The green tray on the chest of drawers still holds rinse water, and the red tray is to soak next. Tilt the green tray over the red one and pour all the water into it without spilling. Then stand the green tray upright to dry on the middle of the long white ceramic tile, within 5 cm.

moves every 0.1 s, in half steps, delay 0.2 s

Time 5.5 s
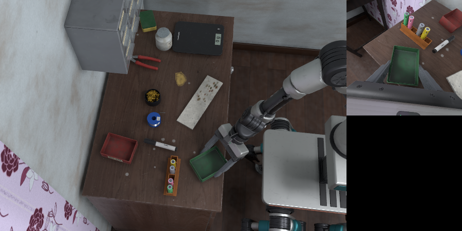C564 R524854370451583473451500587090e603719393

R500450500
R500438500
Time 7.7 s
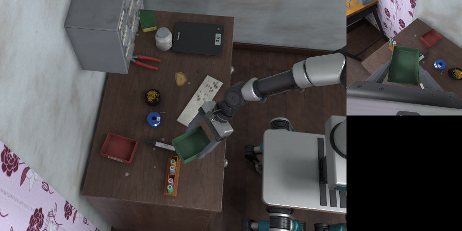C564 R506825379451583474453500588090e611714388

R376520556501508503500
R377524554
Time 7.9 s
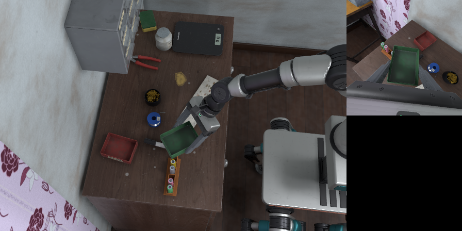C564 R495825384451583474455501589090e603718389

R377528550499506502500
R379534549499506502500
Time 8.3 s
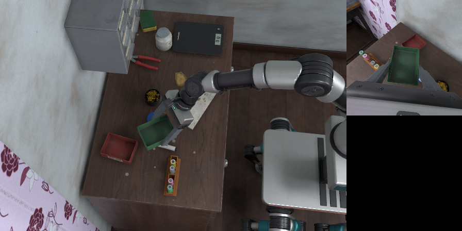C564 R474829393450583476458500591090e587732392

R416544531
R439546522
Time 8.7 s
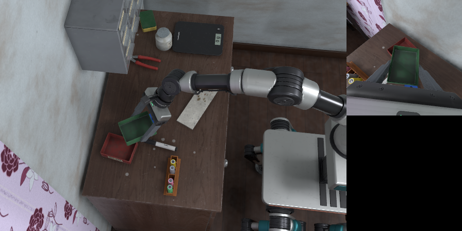C564 R456836399450583478460500592090e574752395

R490514502
hold
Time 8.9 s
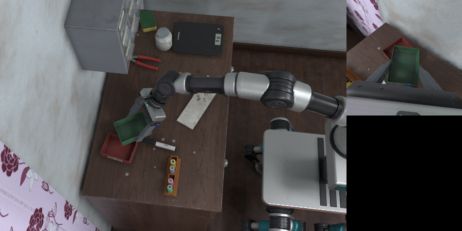C564 R452840401449583478461500592090e571759396

hold
hold
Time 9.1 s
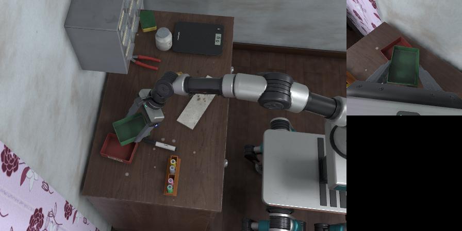C564 R451842401449583478461500592090e570761396

R499498502504500500500
R496496503511496501500
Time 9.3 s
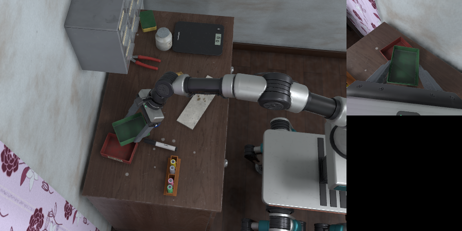C564 R451842401449583478461500592090e570761396

R493492505521492499500
R490488506529488499500
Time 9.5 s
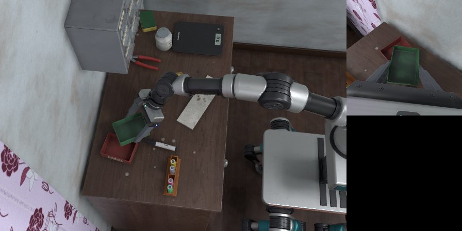C564 R451842401449583478461500592090e570761396

R488486507536486499500
R486484507537486502500
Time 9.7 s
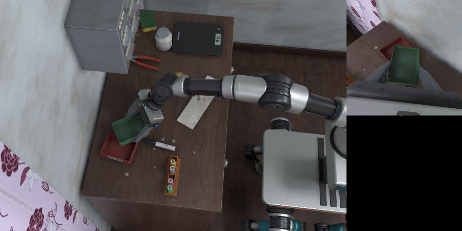C564 R450842401449584480460497592090e570761395

R486484507535488501500
R488486506530488501500
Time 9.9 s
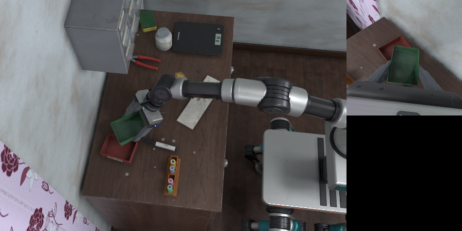C564 R449841402450585486456489589090e569762392

R490488502528490502500
R490488502526490501500
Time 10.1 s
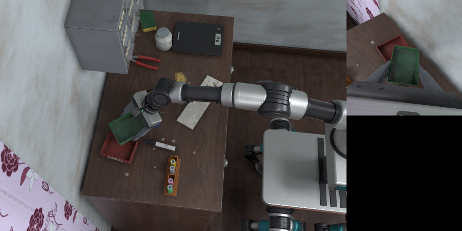C564 R448839403450586495452477585090e569762389

R491488500524490500500
R491488500524490500500
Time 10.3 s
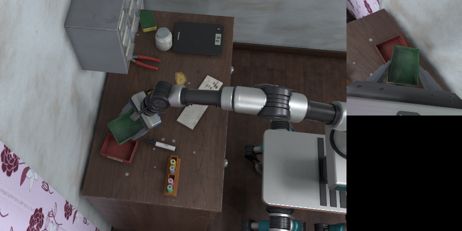C564 R447838403449586501449469581090e568763386

R491490500523490502500
R491490500523492502500
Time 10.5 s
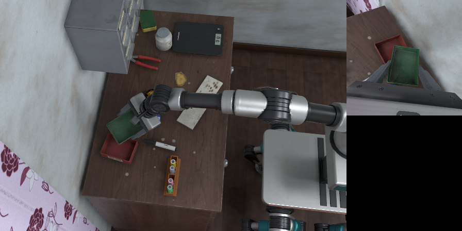C564 R446837403449586506447463577090e568763384

R492490498523492502500
R492490498523492502500
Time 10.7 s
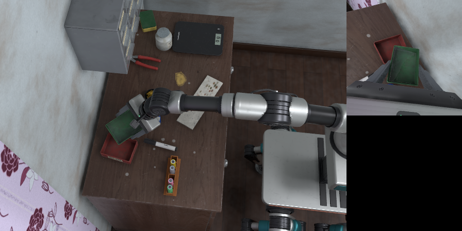C564 R445836403448585510445458572090e568763382

R493490497523492502500
R493490497523492502500
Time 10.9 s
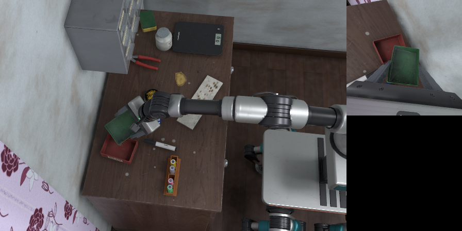C564 R445836403447584513444454569090e568763380

R494490495523492502500
R494490495525492503500
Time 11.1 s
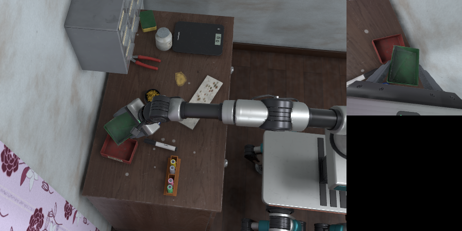C564 R444835403446582519442448563090e569763377

R494490495525492503500
R493490497525492503500
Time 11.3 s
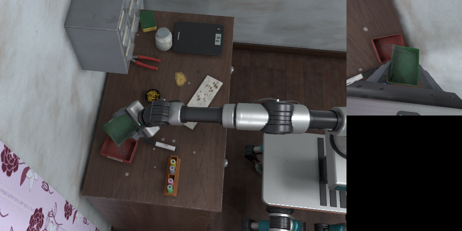C564 R443834402445580523441443558090e569763374

R494492495523492502500
R495492493523492502500
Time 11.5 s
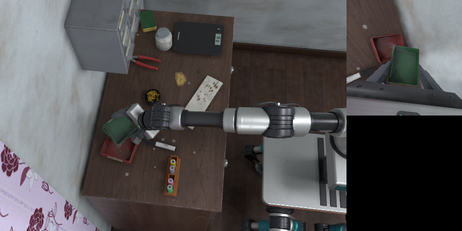C564 R443833402444578527441439553090e569763371

R495492493526492501500e505514458
R494490490528492502500
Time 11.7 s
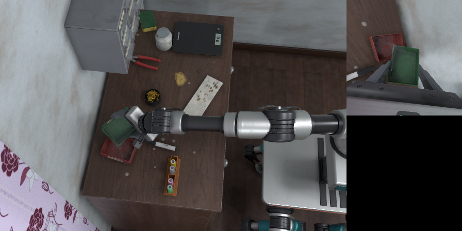C564 R442832402442575532440434546090e569764369

R494490490530492503500
R494490488530492503500
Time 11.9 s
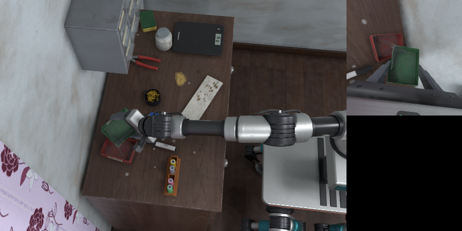C564 R442832401441572536439431540090e570764366

R495492487533492505500
R494492484535492506500
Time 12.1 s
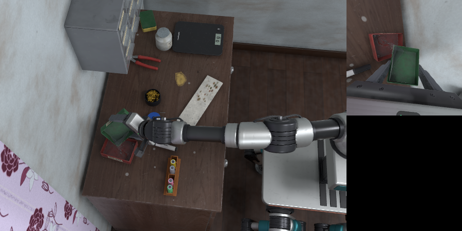C564 R441831400439569540439427532090e570766362

R493492481539492506500
R495490482541492506500
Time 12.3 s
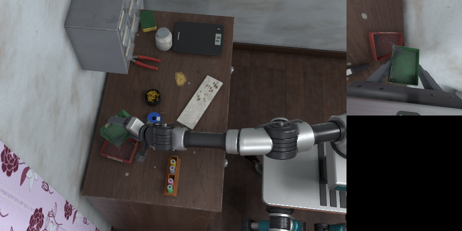C564 R441830399438564545439424524090e571768357

R497490479544494505500
R498490477544496505500
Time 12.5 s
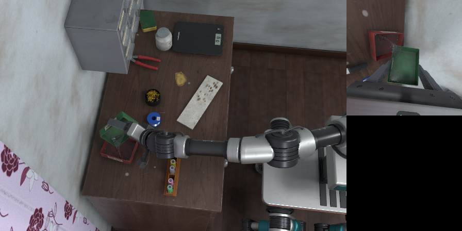C564 R440830398435558550440421514090e572771352

R496490476544496505500
R497490474544498505500
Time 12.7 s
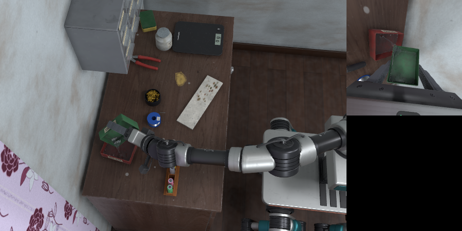C564 R440829397434552554441419505090e573775347

R499490475543498507500
R499490475539500506500
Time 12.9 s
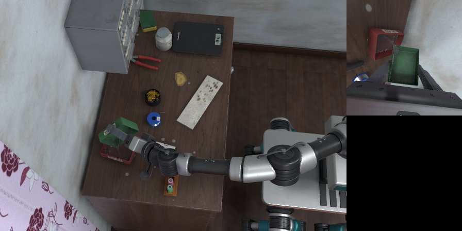C564 R440828394432541560443418491090e574781343

R499492479533500505500
R499494484523502502500
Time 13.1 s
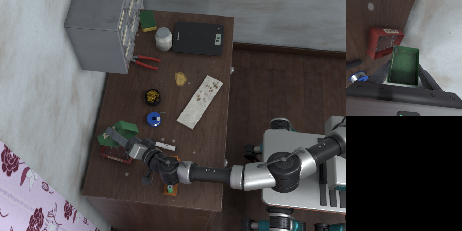C564 R440827392431532565444419481090e575787340

R501498489513500502500
hold
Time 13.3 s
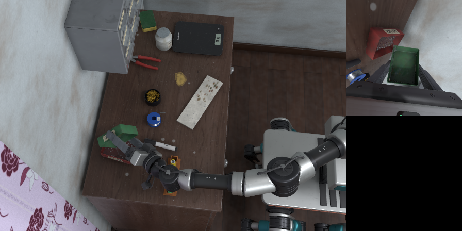C564 R440826390430524568446421472090e576793338

R500500500502500501500
hold
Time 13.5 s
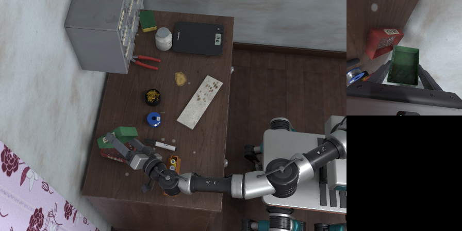C564 R440826389430520569446422468090e576795338

hold
hold
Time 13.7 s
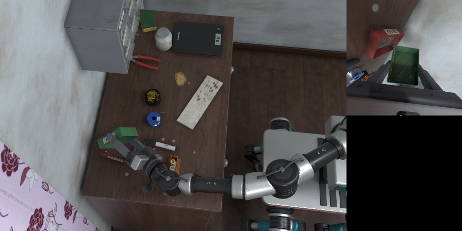C564 R440826389430519569446422468090e576796338

hold
hold
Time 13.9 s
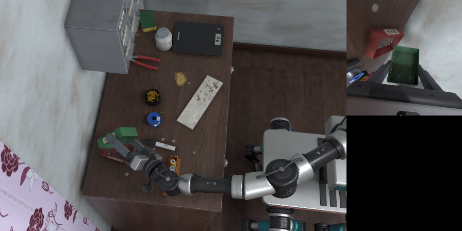C564 R440826389430519569446422467090e576796338

hold
hold
